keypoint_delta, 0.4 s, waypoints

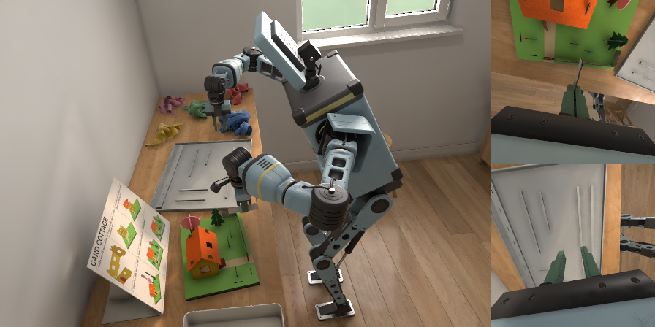R -197 825 1504, -2 100 -1, 100 2 6, 30. L -86 840 958, 1 99 12, -11 -12 99, 1. Base. Camera 1036, -6 57 82, 100 10 0

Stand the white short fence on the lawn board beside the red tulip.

R500500501502500502502500501 L511519407501501493500500502 B500500500
